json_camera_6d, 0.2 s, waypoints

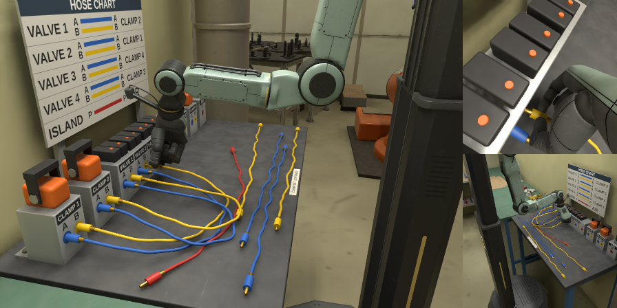R -200 43 983, -26 97 0, 15 4 99, 0, tips 21 43 128, 26 69 131, 8 54 76, -14 52 67. Base. Camera 462, 0 -92 -39
{"arm": {"position": [-0.200, 0.043, 0.983], "rotation": [-0.954, -0.257, 0.155, 0.149, 0.043, 0.988], "gripper": 0.000, "thumb": [0.021, 0.043, 0.128], "index": [0.026, 0.069, 0.131], "middle": [0.008, 0.054, 0.076], "ring": [-0.014, 0.052, 0.067]}, "base": [0.000, 0.000, 0.000]}

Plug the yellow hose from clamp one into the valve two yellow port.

{"arm": {"position": [-0.203, 0.042, 0.982], "rotation": [-0.954, -0.258, 0.154, 0.148, 0.042, 0.988], "gripper": 0.000, "thumb": [0.028, 0.065, 0.116], "index": [0.029, 0.048, 0.117], "middle": [0.008, 0.054, 0.076], "ring": [-0.014, 0.052, 0.067]}, "base": [0.000, 0.000, 0.000]}
